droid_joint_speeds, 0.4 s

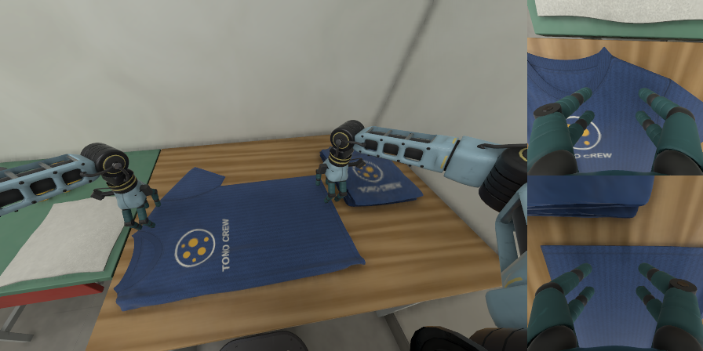R joints 96 52 -109 88 -86 76 34, 518 -291 76, -1 0 -100, -100 -2 1, 61, tips 19 -38 131, 19 39 131, -19 38 131, -19 -39 131. L joints 99 55 -113 93 -85 74 37, 504 295 77, -1 -1 -100, 100 2 -1, 61, tips 18 39 131, 19 -39 131, -19 -38 131, -19 38 131. Torso joints 674. Base. Camera 134 -12 576, 69 -10 -71, -14 -99 0

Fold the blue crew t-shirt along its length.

[-0.13, -0.20, 0.02, -0.35, 0.03, -0.08, -0.16, 0.45, 0.000, 0.000, 0.000, 0.000, 0.000, 0.000, 0.000, 0.000, 0.000, 0.000, 0.000, 0.000, -0.14, -0.20, 0.02, -0.33, 0.03, -0.07, -0.10, 0.45, 0.000, 0.000, 0.000, 0.000, 0.000, 0.000, 0.000, 0.000, 0.000, 0.000, 0.000, 0.000, 0.000, 0.000, 0.000, 0.000]
